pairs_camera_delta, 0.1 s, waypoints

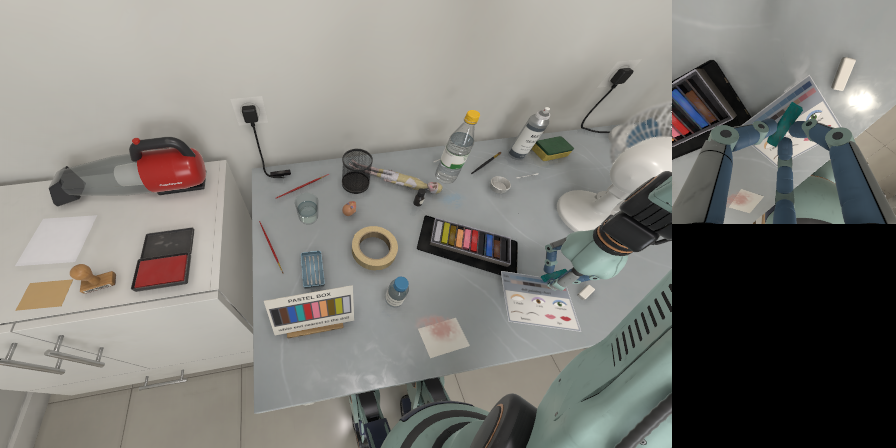R 473 113 616, 1 56 83, 27 80 -54, 15, tips 0 -18 146, 11 9 145, -12 8 145. Base. Head -10 56. Camera 635, 0 -56 -83

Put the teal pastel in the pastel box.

position x=-60 y=-61 z=+17 rotation rx=-0.7 ry=-17.2 rz=-24.0 grip=-14 thumb thumb_x=+0 thumb_y=+6 thumb_z=-2 index index_x=-1 index_y=-5 index_z=-2 middle middle_x=+2 middle_y=-4 middle_z=-1 | base forward=+0 left=+0 turn_left=+0.0 | head pan=-0.3 tilt=-0.1
